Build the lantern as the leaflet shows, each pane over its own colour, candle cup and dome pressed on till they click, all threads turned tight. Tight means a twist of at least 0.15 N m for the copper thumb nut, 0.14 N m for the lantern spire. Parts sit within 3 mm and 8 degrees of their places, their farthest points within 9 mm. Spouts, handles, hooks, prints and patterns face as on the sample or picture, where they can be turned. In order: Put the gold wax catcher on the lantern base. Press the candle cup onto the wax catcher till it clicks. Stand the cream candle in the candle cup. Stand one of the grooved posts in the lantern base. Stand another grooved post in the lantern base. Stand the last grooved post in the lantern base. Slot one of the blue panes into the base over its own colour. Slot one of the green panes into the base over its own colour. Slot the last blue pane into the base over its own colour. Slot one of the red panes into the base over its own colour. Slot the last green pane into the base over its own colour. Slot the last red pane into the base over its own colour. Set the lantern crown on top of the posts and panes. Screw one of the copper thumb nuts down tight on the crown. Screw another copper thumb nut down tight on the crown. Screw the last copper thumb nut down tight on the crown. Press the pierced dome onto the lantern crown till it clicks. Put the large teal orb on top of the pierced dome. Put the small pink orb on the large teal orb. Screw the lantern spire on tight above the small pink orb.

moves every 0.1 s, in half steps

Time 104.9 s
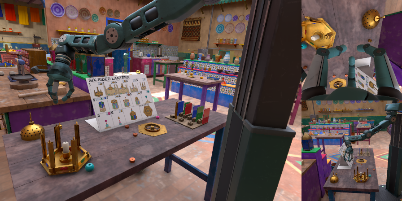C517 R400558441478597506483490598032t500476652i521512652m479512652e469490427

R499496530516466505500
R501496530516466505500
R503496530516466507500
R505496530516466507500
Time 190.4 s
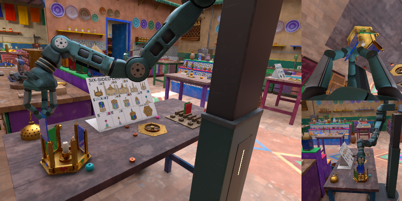C517 R410561396495600498564505576002t500489652i507504651m493504652e487519422

R500544500t499515492i492487493m507489494
R500554500t499515492i492487493m507489494
R500556500t499515492i492487493m507489494
R500554500t499515492i492487493m507489494
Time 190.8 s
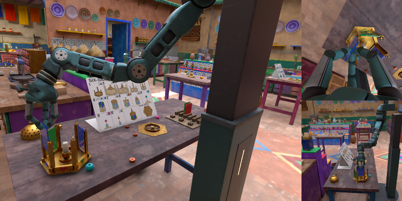C517 R409571396495600498564505576002t500489652i507504651m493504651e489520422

R501554499t499515492i492487493m507489494
R501546499t499515492i492487493m507489494
R500534500t499515492i492487493m507489494
R500522500t499515492i492487493m507489494
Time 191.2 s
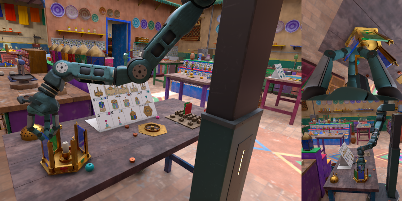C517 R410580396495600498564505576002t500489652i507504651m493504651e489520422

R500516500t499515492i492487493m507489494
R500510500t499515492i492487493m507489494
Rt499515492i492487493m507489494
Rt499515492i492487493m507489494
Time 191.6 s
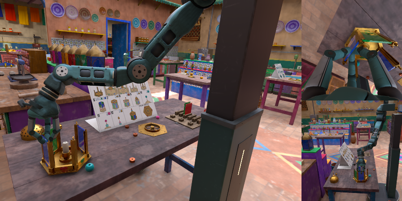C517 R410584396495600498564505576002t500489652i507504651m493504651e489520422

Rt499515491i492487493m507489494
Rt499515491i492487493m507489494
Rt500508496i496494497m504494497
Rt500500501i499500500m501500500
Rt500499500i501500500m499500500
Rt500499500i501501500m499501500
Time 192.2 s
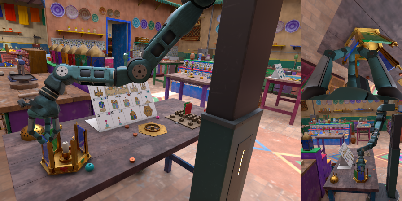C517 R410583396495600498564505576005t500487653i509505652m492505652e489520422

Rt500499499i502501499m498501499
R499498499t500498499i503501499m497502499
Rt500492499i509505500m490506500
Rt500492500i511506501m489507501
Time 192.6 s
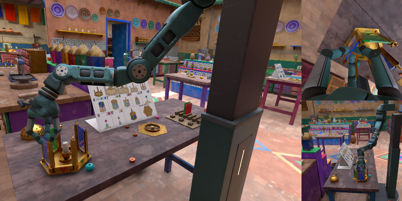C517 R409583396495600498564505576016t500482652i514508651m486508651e489520422

Ri510506501m492504501
Rt500498500i504502501m497502501
R501494501i500500501
R501482501
